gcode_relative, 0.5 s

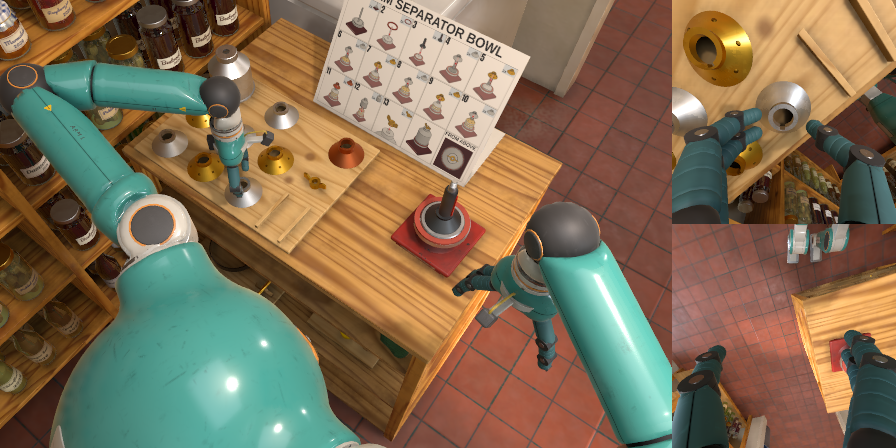R 386 -195 1075, 0 0 -100, 0 100 0, 126, tips 0 -75 146, 12 74 147, -12 74 147. L 310 390 862, 0 -1 -100, -59 -81 1, 49, tips 0 34 146, 12 -32 147, -12 -32 147. Base. Camera 16 -271 1814, 34 40 -85, 77 -64 0

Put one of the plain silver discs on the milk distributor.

T2 G91 G1 X2.4 Y-0.5 Z-15.2 A0.0 B0.0 C0.0 S17.1
T2 M100 (thumb) 0.0 -7.6 0.1
T2 M100 (index) 0.0 7.1 0.0
T2 M100 (middle) 0.0 7.8 0.0
